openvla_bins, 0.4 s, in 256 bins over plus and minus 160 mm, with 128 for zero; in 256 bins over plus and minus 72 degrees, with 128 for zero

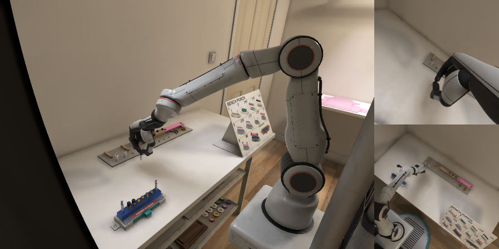R -192 121 936, -7 91 42, -76 -32 56, 0, tips 25 52 155, 26 78 157, 9 64 89, -14 61 80, -31 59 72. Base. Camera 1406, 7 -91 -41

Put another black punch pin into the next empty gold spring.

133 158 59 128 128 128 0 128 128 128 128 128 128 128 128 128 128 128 128 128 128 128 128 128 128
